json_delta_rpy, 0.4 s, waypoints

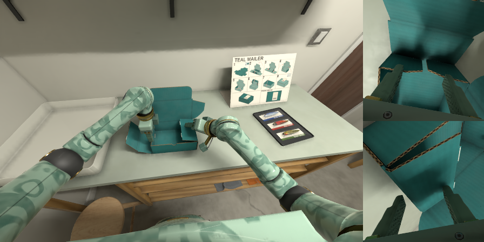R 492 -100 84, 61 43 -66, 1 83 55, 60. L 480 99 80, 1 0 -100, 100 -2 1, 63. Base. Head -6 49. Camera 129 -8 549, 66 -7 -75, -10 -99 0

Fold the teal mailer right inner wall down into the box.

{"right": {"position": {"x": 1.3, "y": 7.0, "z": -14.2}, "rotation": {"roll": -22.7, "pitch": 0.7, "yaw": -0.2}, "grip": 0.47}, "left": {"position": {"x": 0.6, "y": 0.1, "z": -6.3}, "rotation": {"roll": 0.0, "pitch": 0.5, "yaw": 0.0}, "grip": 0.58}}
